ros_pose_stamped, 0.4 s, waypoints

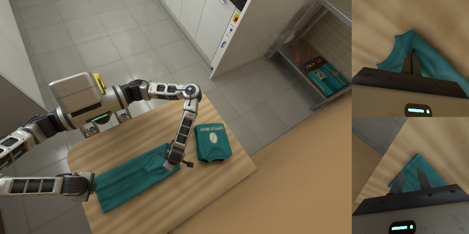R 371 -161 871, -1 1 -100, -82 57 1, 35. L 450 219 825, 1 -3 -100, 45 -89 3, 2. Base. Camera 534 68 1768, -30 30 -91, 49 86 12
right_pose: {position: {x: 0.3706, y: -0.1609, z: 0.8714}, orientation: {x: 0.463, y: -0.886, z: -0.005, w: 0.000}}
right_gripper: {position: 0.0354}
left_pose: {position: {x: 0.4499, y: 0.2194, z: 0.8246}, orientation: {x: 0.973, y: 0.230, z: 0.002, w: 0.017}}
left_gripper: {position: 0.0019}
base: {forward: 0.0000, left: 0.0000, turn_left: 0.000}

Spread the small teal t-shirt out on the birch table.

left_pose: {position: {x: 0.4572, y: 0.2194, z: 0.8254}, orientation: {x: 0.975, y: 0.222, z: 0.005, w: 0.014}}
left_gripper: {position: 0.0002}
base: {forward: -0.0001, left: 0.0000, turn_left: 0.000}
